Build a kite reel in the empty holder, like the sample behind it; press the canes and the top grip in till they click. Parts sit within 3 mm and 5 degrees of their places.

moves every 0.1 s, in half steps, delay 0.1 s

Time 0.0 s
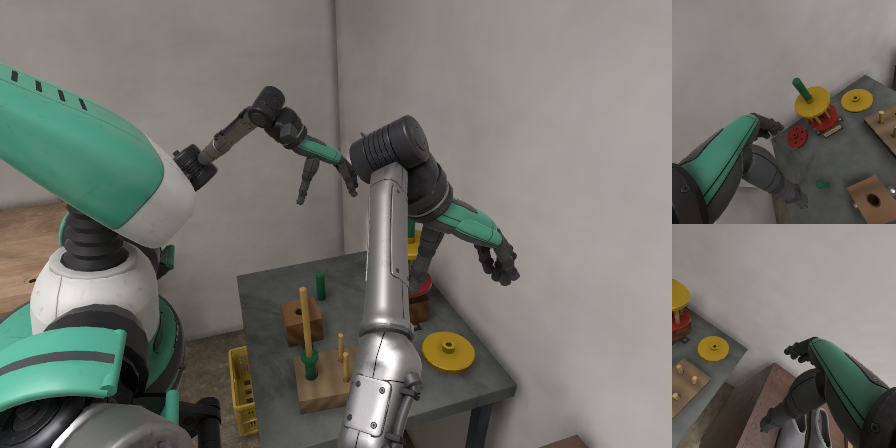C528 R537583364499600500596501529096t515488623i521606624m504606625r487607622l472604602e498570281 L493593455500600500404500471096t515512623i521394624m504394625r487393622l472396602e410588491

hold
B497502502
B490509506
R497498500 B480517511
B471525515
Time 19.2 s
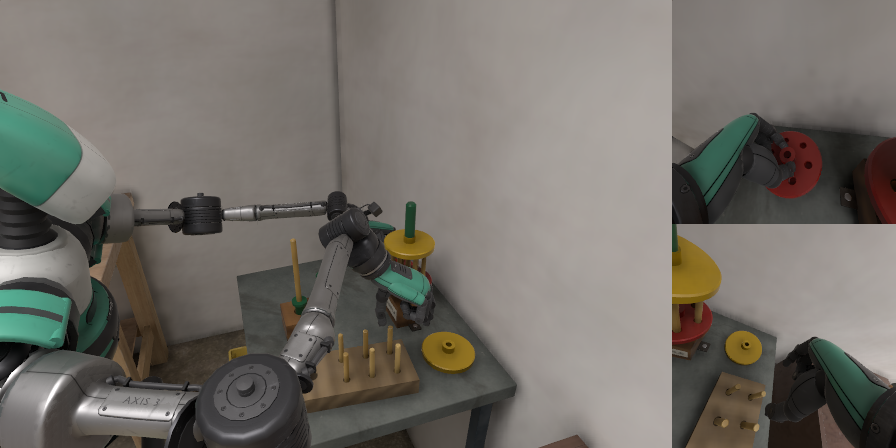C528 R527629396500600499600500496039t515507625i515579626m506544574r490540566l479539560e479585314 L532655482530591471431500428010t515469624i515434625m506455563r490457556l478458551e414613477

Rt500511500i500488500 L479474487500516500500
Rt500509500 L475470486500516500500
Rt500509500i500493500 L470462482500518500500e472490529
Rt500510500 L463456478498520499500e468488533
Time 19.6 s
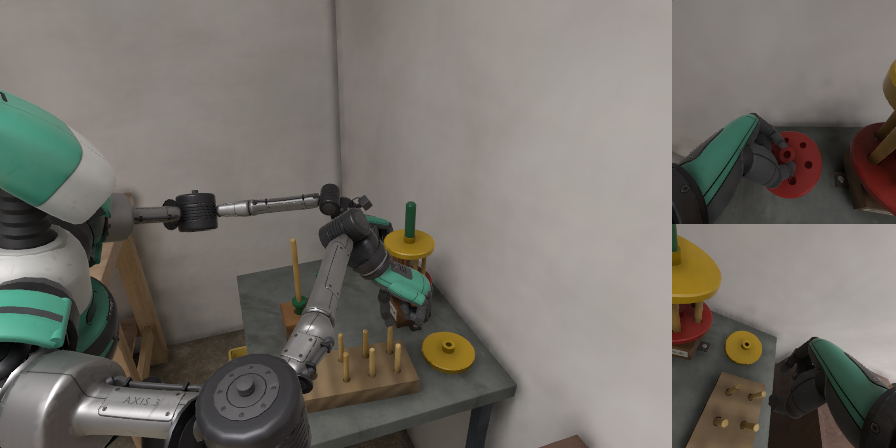C528 R527629396500600499600500496021t515520625i515567626m506543574r490540566l479539560e479585314 L527649479527591468423500436010t515469624i515434625m506455563r490457556l478458551e409612482

Rt500501499i500497499 L453442472497524500500
Rt500505499i501493498m500500499r500500499l500500499 L441430464499528502500
Rt500502500i500499500m500501500r500500499l500499500 L434420461500532500500
Rt500504500m500500501r501500500l500499500 L431420458500532500500
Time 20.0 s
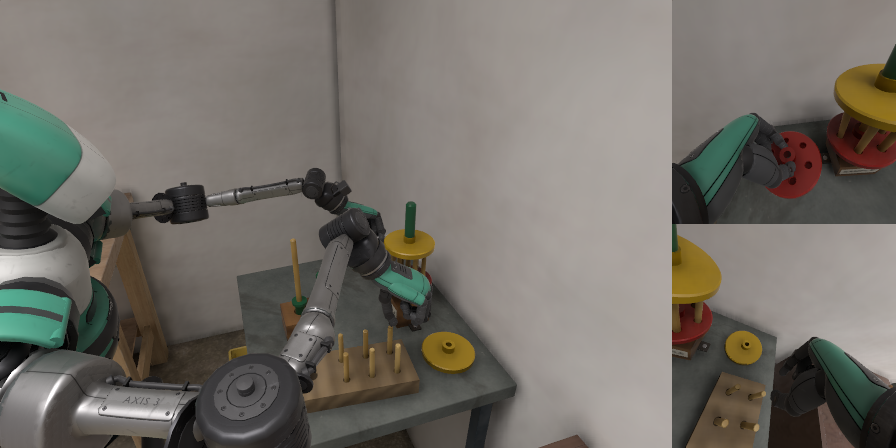C528 R527629396500600499600500496012t515525624i516561625m506544574r490540566l479539559e479585314 L518638474522591464414500449010t515469624i515434625m506455563r490457556l478458551e403610488

Rt500501500m500500501r500500501l500500501 L431418458499532502500
Rt501506499i501494499m500500499r500500499l500501499 L431418458499532502500
Rt500502500i500501500m500500499r499500500l500501500 L431418458499532502500
L431420458500532500500e472472520
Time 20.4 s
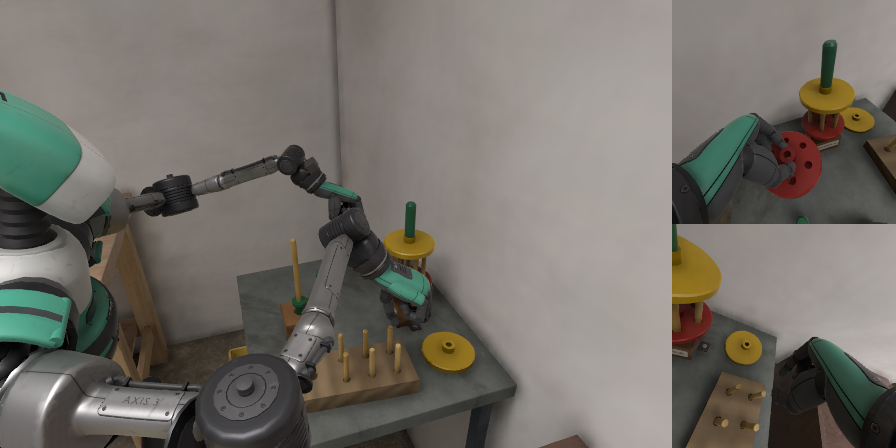C528 R527629396500600499600500496008t516529624i516560625m506544574r490540566l478539559e479585314 L503622465514591460405500468010t515469624i515434625m506455563r490457556l478458551e395607494

Rm500500501r500500501 L435424459500530500500
L442434463499530502500
L455446469499526502500
L464456477499522502500
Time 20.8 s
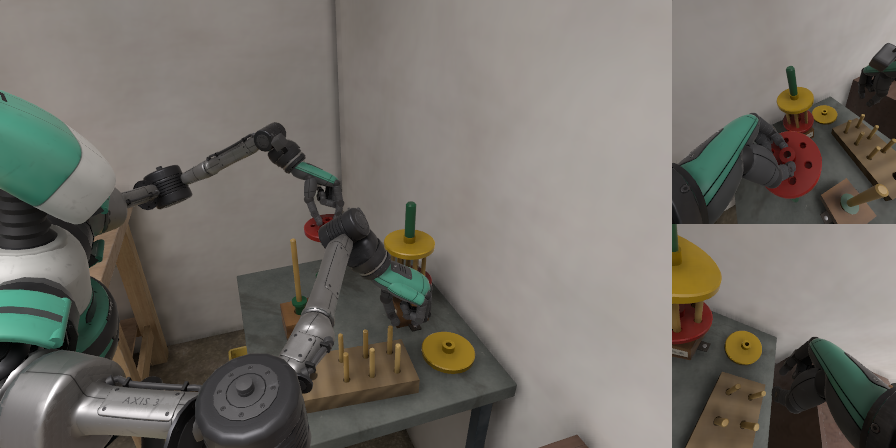C528 R527629396500600499600500496010t515529624i515564625m506544575r490540566l478539560e479585314 L489607457504591458400500490010t515469624i515434625m506455563r490457556l478458551e390601497

L473464482499518502500
L478472486499516502500
L482476487500514500500
L484478488500514500500
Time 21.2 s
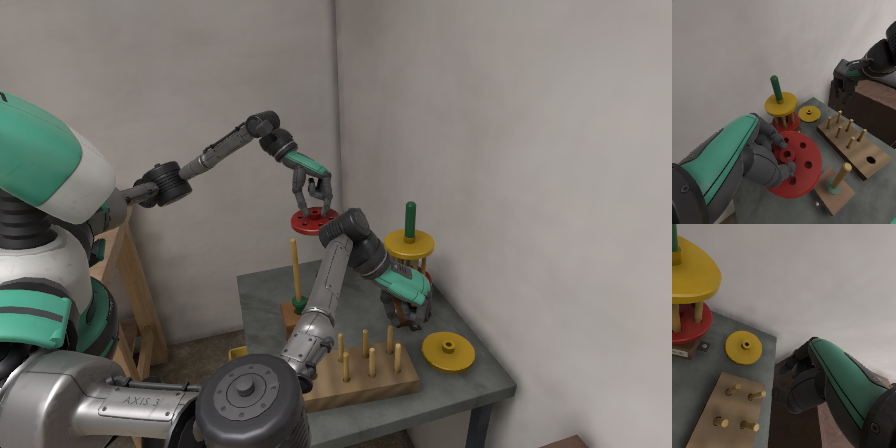C528 R527629396500600499600500496010t515529624i515564626m506544575r490540566l478539560e479585314 L485602454500591458400500501010t515469624i515434625m506455563r490457556l478458551e390600498

L484480488500514500500
L486482488500514500500
L488482489498510499500
L489484491499508502500
